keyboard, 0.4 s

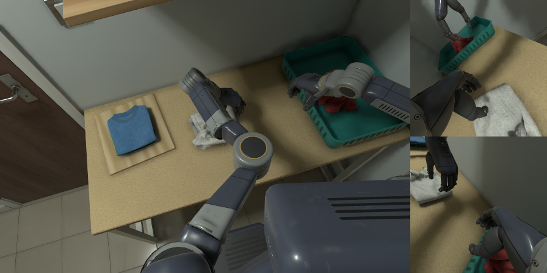R 256 725 498, 0 100 0, -50 0 87, 51, tips 15 14 124, 21 80 125, 4 80 125, -13 81 121, -28 82 110. L 21 798 502, -3 100 -1, -97 -3 -24, 48, tips 15 -16 125, 21 -79 125, 4 -80 125, -13 -80 122, -27 -82 109. Base. Camera 1687, -8 88 46, 100 9 0

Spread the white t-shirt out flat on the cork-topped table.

L> d6 f43 w5 e2 thumb 1 0 0 index 1 0 0
